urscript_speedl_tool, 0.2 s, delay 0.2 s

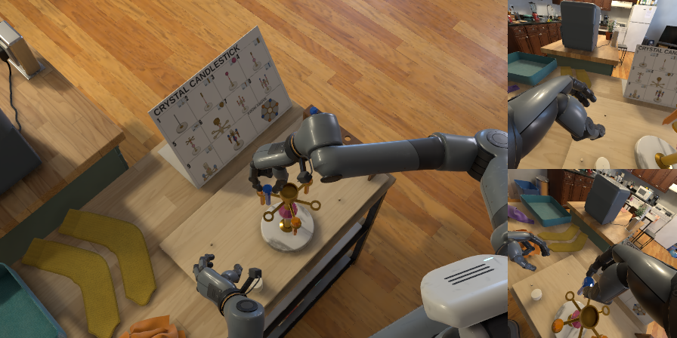R -10 1085 534, -4 97 -22, -93 5 36, 9, tips 17 28 124, 25 63 125, 6 44 68, -13 41 61. L -120 1217 390, 18 76 63, 97 -1 -26, 50, tips 17 -13 124, 27 -79 125, 6 -80 125, -13 -40 67. Camera 2229, -3 88 47, 100 4 0

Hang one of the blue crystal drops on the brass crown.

speedl(in_tool([0.007, -0.003, 0.003, 0.00, 0.00, 0.00]), a=5) # right
rq_move(255) # right
set_thumb([0.000, 0.000, 0.000]) # right
set_index([0.000, 0.000, 0.000]) # right
set_middle([0.000, 0.000, 0.000]) # right
set_ring([0.000, 0.000, 0.000]) # right
speedl(in_tool([0.000, 0.000, 0.000, 0.00, 0.00, 0.00]), a=5) # left
rq_move(122) # left
set_thumb([0.000, 0.000, 0.000]) # left
set_index([0.000, 0.000, 0.000]) # left
set_middle([0.000, 0.000, 0.000]) # left
set_ring([0.000, 0.000, 0.000]) # left
